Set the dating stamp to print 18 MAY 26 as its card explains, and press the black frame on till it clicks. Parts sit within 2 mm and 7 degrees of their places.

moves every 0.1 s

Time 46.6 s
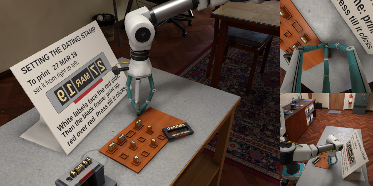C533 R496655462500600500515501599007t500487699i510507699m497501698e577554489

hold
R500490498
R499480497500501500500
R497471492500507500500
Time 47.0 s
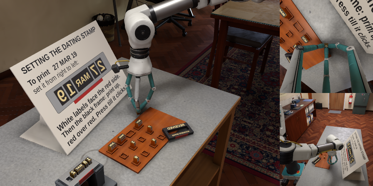C533 R496652461499600499516501599006t500487699i510507699m497501698e577554489

R494468485500515500500
R489466472501526500500
R483465460501535500500
R478465448501542501500e469484483
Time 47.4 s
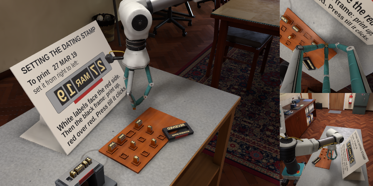C533 R492642454499600500542500591006t500487699i510507699m497501698e574549488

R475468441500545501500e463485478
R474472436500546501500
R473476434500546501500
R472478433501546501500i492492497
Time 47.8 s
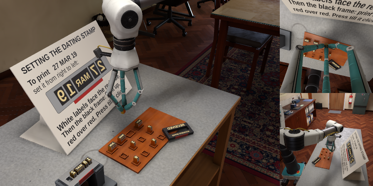C533 R484634435498600501579501561006t500487699i510507699m497501698e562545480

R471480432501546501500
R471482431501546500500
R471484431501546501500
R471486430501546500500
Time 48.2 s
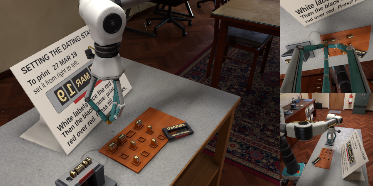C533 R476629417499600503597501522006t500486699i510506700m498501698e547543467

R471487430502546501500
R471489430502546500500
R471491431502547500500
R471493433501547500500
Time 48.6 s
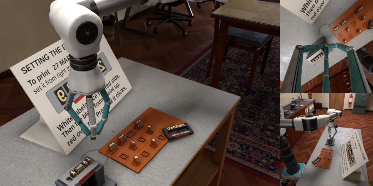C533 R465626394501600505595501468006t500486699i510506700m498501698e534542448

R472495435501547500500
R474498439501545500500
R477500444502543500500
R481503454502539500500
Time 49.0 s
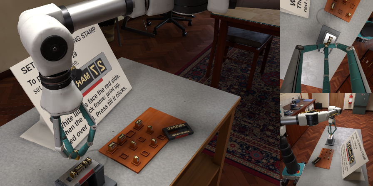C533 R457625375504600506569501428006t500486699i510506700m498501698e526543427

R485505465501533500500
R491509477501523501500i492491496m505498498
R495511487500514501500
R499509494
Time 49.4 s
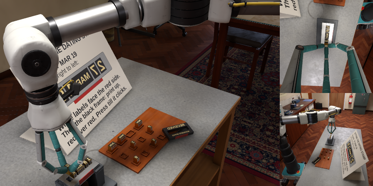C533 R453628368505600505549502413007t500486699i510506700m498501698e523546415

hold
hold
hold
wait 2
R500502499500502499500
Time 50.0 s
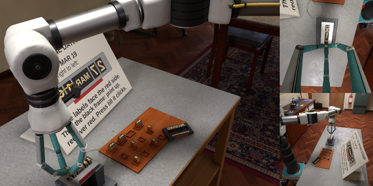C533 R453629368505600505548502412007t500486699i510506700m498501698e523547415

R500505499500504498500
R500507499500504498500
R501507499
R501507499
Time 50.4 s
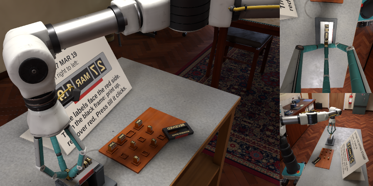C533 R453631368507600505544501410007t500486699i510506700m498501698e523548413

R501506499
R501506499
R501505499
R501505499
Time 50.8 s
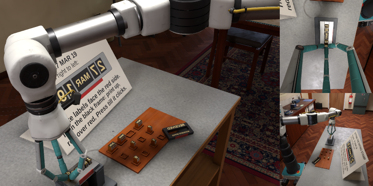C533 R453633368507600505544501410007t500486699i510506700m498501698e523549413

R501505499
R501504499
R501503499
hold
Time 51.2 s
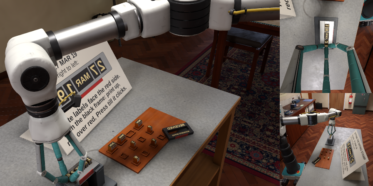C533 R453635368507600505544501410007t500486699i510506700m498501698e523550413

hold
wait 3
Rt500505499i493494497m503498499
Rt500502500i498498499m501499500
Rt500499500i501500500m499500500
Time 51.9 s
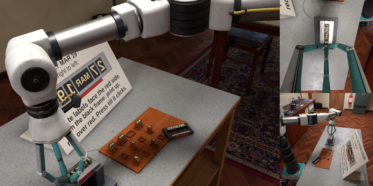C533 R453635368507600505544501410007t500486699i510506700m497501698e523550412

Ri501501500m499501500
Rt500498500i502501500m498501500
Rt500498500i502501500m498502500
Rt500496500i503501500m497502500
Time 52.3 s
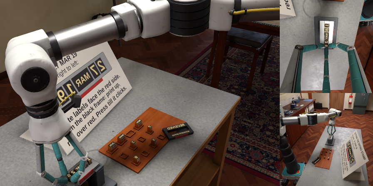C533 R453635368507600505544501410011t500484699i512508700m496502698e523550412

Rt500497500i503501500m494504500
Rt500499500m491505501
Rt500501500m492505501
R501498500t500499500i502501500m493504501
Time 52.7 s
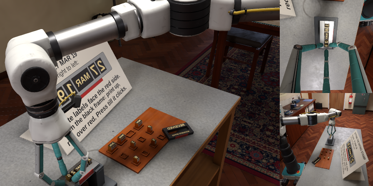C533 R453635368507600505544501410022t500481699i516509700m487507699e523550412

R502490500t500493500i507504499m491505500
R504482502500499500500t500487500i511507499m488507500
R513479510501494500500t500484500i514509500m485509500
R524481521502488501500t500483500i515509500m485509500
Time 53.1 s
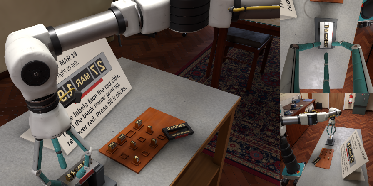C533 R454631368507600505545501411049t500469699i526515699m474515699e523548415

R539487536502482501500t500486500i513507500m487508500
R551493546502478502500
R559497554502477501500i504502500m496502500e528483582
R563501556503476501500
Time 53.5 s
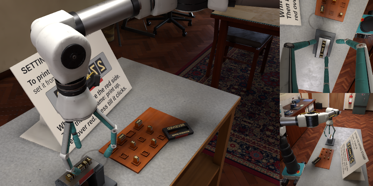C533 R467629381503600508563505422077t500455699i539522699m461523699e529543436

R565504557503477501500
R565507557502477501500
R564509557502477501500
R564510557502477501500
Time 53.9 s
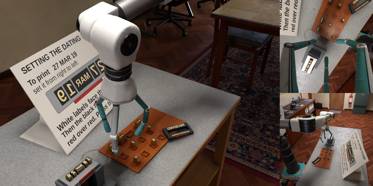C533 R486631399498599511580508440077t500455699i539522699m461522699e541539460

R564513557502478501500
R564514556502478501500e561498559
R563516556502478502500e565499554
R562518555502477502500e571499552
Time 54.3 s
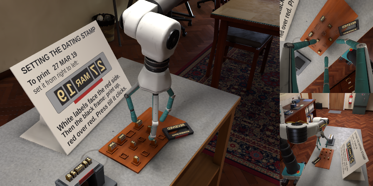C533 R506635417493599512591511461077t500455699i539522699m461522699e559538478

R559521552502478502500
R554523547501479502500
R544524538501481502500
R534525528501484501500
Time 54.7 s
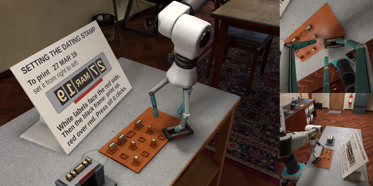C533 R522642433488599511598514483077t500455699i539522699m461522699e581540491

R522524517501489501500
R511521508
R505514502500497500500
R501508500
